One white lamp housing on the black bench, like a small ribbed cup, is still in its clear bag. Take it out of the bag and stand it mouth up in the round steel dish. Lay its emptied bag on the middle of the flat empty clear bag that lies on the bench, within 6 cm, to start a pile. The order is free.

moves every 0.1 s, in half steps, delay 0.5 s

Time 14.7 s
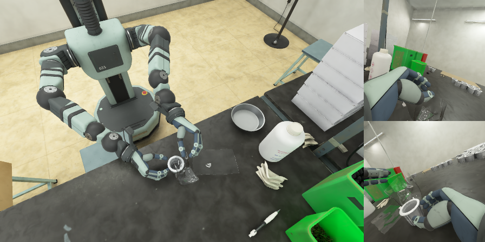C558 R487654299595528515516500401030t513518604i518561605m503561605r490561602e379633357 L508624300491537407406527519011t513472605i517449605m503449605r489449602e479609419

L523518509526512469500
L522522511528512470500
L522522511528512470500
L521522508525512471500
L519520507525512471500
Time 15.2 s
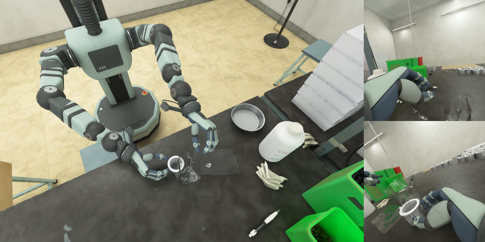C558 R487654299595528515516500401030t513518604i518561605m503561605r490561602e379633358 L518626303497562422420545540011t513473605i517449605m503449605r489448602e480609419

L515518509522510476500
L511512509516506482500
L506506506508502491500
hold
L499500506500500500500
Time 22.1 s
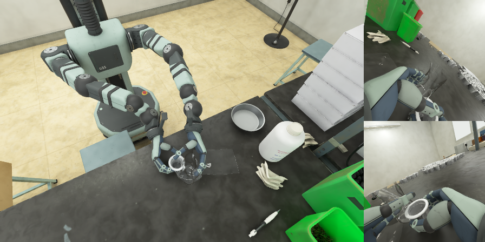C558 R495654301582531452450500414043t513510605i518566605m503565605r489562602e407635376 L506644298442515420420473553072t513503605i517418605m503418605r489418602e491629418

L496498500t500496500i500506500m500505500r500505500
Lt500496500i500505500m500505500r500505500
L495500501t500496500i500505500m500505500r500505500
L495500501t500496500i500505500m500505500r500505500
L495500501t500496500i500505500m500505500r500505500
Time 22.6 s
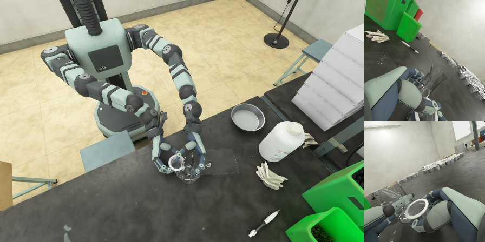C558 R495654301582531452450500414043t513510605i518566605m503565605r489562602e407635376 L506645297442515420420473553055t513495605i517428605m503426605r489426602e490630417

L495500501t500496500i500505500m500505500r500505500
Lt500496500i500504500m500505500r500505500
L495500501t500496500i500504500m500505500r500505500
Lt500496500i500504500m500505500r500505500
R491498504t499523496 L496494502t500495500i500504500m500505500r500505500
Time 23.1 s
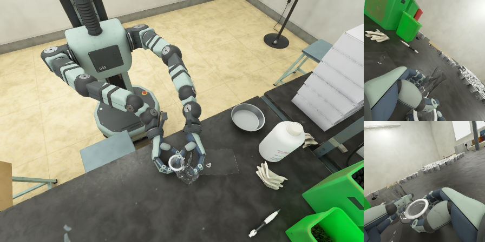C558 R495654301582531452450500414043t513510605i518566605m503565605r489562602e407635376 L505645296442515420420473553042t513489605i517436605m503433605r489433602e490630417

R486496508 L500488504t500495500i500504500m500505500r500505500
R478494513 L500484504t500495500i500504500m500505500r500505500
R472494516 L500480504t500495500i500505500m500505500r500505500
R468494518 L500480504t500495500i500505500m500505500r500505500
R467496520 L500480504t500495500i500505500m500505500r500505500
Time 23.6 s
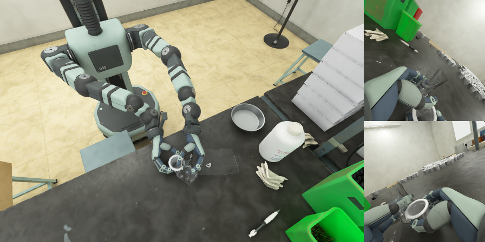C558 R495654301582531452450500413043t513510605i518566605m503565605r489562602e406635375 L505645296442515420420473553029t513483605i517443605m503441605r489441602e489630416

R468498518 L500482504t500495500i500505500m500506500r500505500
R471500517 L499484506t500495500i500505500m500506500r500505500
R476502513 L500486504t500495500i500505500m500506500r500505500
R482502510 L500490504t500495500i501505500m500506500r500505500
R489502507 Lt500494500i501506499m500506500r500506500
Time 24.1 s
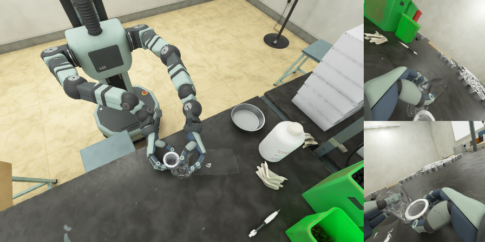C558 R489653305582531452450500414043t512510605i518566605m503565605r489563602e397630368 L506641296442515420420473553014t513476605i517450605m504449606r489449602e488629416

R492502505 L497496505t500494500i500506499m500505500r500506500
Lt500494499
Lt500492499m500502499
Lt501489496i499505498m500504497
Lt503474488i498514494m501509495
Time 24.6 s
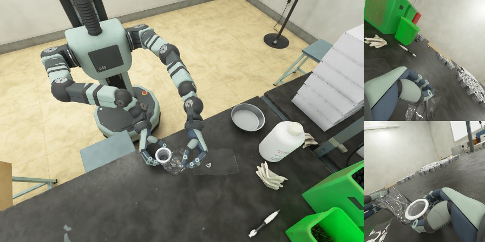C558 R483654308582531452450500413043t512510605i518566605m503565605r489563602e391629364 L506638296442515420420473553000t513469605i518457606m503458606r489456602e488628416

Lt505463477i497522488m502513492
Lt506461474i497524486m502513492
R500500500
L495496504t506464476
R499498502
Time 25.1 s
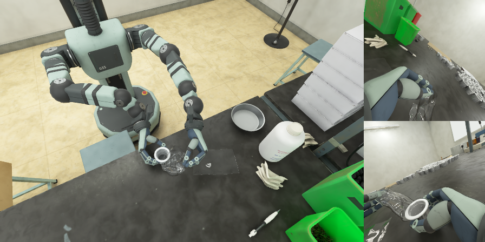C558 R482654308582531452450500413043t512510605i518566605m503565605r489563602e391629364 L506637296442515420420473553000t513466605i518458605m503461606r489461602e488628416

hold
hold
hold
hold
R497498501500496500500t501523496i499487498m501494499 L494498506t506466477i496525486
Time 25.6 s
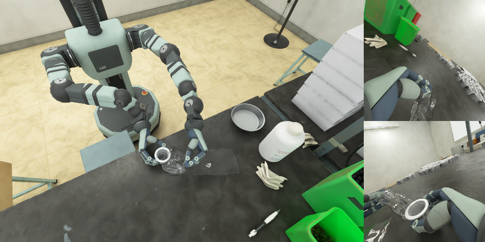C558 R483654308582531452450500413043t512510605i518566605m503565605r489563602e391629364 L506637297442515420420473553000t512462604i519456606m503462605r489461602e488628416

R497498501500490500500 L493498507t504476487i498515493m501502497r499492502
R496496500500486500500 L491498511t501509502i499487502m498477503r497472504
R497496498500484500500 L488498512502502501500t501540502i500464501m499459502r497461501
R497498501500482500500 L484502514t501547501i501461498m500459500r501467499
R497498501500482500500 L483504516502502501500t500538498
R497498501500484500500 L481504519503504502500t500517497i500489497m501487497r503489497
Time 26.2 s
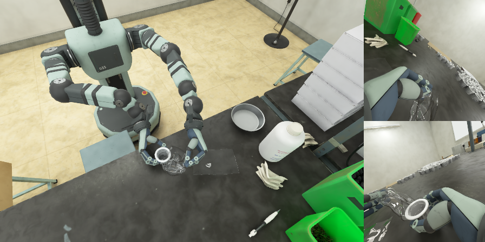C558 R483654308584531455453500412043t512510605i517566605m504566605r489563602e389629363 L506637297442515420420473553000t512461603i518456606m503461605r489460603e489627417

R497498501500486500500 L480506521502504504500t500506499m500494499
R498498499498490499500 L479508520502504504500
R498500499498494499500 L481510519502504504500
L483510520r500499500
L484510518502504501500
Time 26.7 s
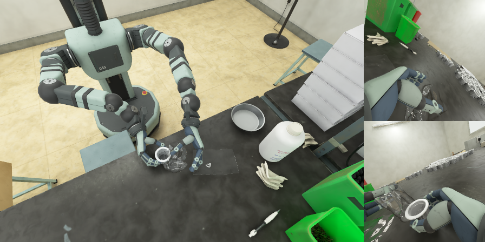C558 R483654308590531469467500405043t512510605i517566605m504565605r489563602e382626360 L502639300440516422421471554076t513506604i518418606m503417606r489418604e493623422

R498498503 L488508516
L489506514502502501500
L492502509
hold
hold
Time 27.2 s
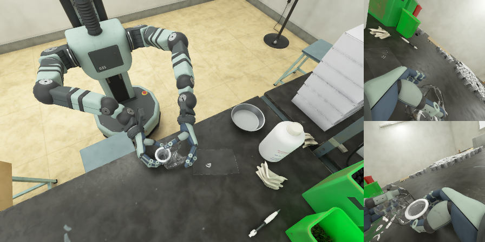C558 R483654308591531473472499404043t512510605i517566605m504565605r489563602e380626359 L498642305437516424424467556079t513507604i518418606m503414605r490414602e497620427

hold
hold
L499498502
L500498500
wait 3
L493490503501500503500t500503499i500493498m500496500r500496500
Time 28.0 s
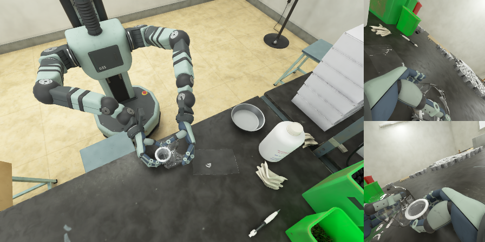C558 R483654308591531473472500404043t512510605i517566605m504565605r489563602e380626359 L496643307436516424425466556079t513507604i518418606m503414605r490414602e498620428

L486480503504500505500
L480474506506498506500
L474472508506498506500
L470478510506498506500
L469482509504498505500
L471486508504500505500
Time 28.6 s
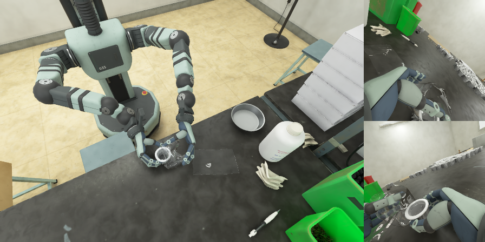C558 R483654308591531473472500404043t512510605i517566605m504565605r489563602e380626359 L496641307436516425425465556081t513509604i518415606m503412605r490411602e498619428

Rt502523496m500493499 L474490508
L485494505502500501500
L493496503
hold
hold
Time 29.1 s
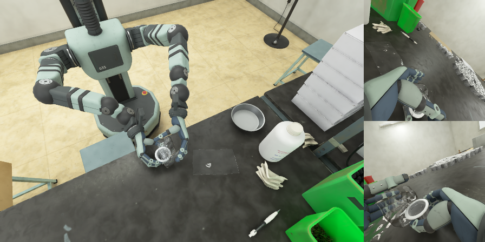C558 R483654308591531473472499404043t512510605i517566605m504565605r489563602e380626359 L489636309437516424426458553081t513510603i518411604m503410605r490410602e496613430

L499498502
hold
hold
L510500499497500498500
L523502497494502494500
